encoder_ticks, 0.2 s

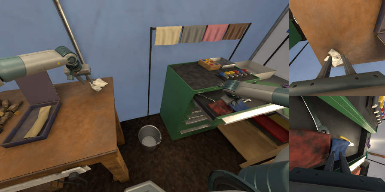R joints 97 87 -117 102 -137 84 27, 453 -793 63, 4 -69 -72, -3 -72 69, 18. L joints 100 32 -102 78 -101 67 50, 827 219 178, 45 0 -89, 0 100 0, 40. Torso joints 712. Base. Head -15 42. Camera 136 -23 592, 71 -19 -67, -26 -97 0
3151,3036,718,3204,491,3002,2351,18,3184,2407,888,2936,902,2810,2622,40,712,0,0,2048,1878,2527

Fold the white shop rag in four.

3204,3061,776,3189,616,3028,2233,18,3184,2406,888,2936,902,2810,2623,40,712,0,0,2048,1879,2527
